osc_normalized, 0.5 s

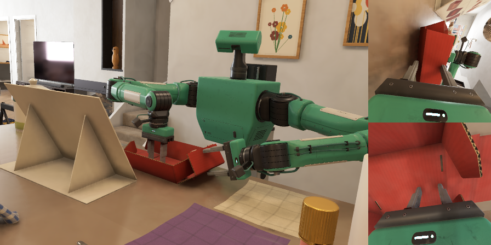R 535 23 935, 0 0 -100, 15 -99 0, 44. L 515 249 983, 13 -94 -32, 4 -31 95, 59. Base. Camera 1220 814 1286, -70 -68 -20, -70 71 6

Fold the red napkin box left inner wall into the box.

[0.000, 0.000, 0.000, 0.000, 0.000, 0.000, 0.21, 0.016, -0.095, 0.049, 0.171, 0.020, -0.007, -0.01, 0.000, 0.000, 0.000]
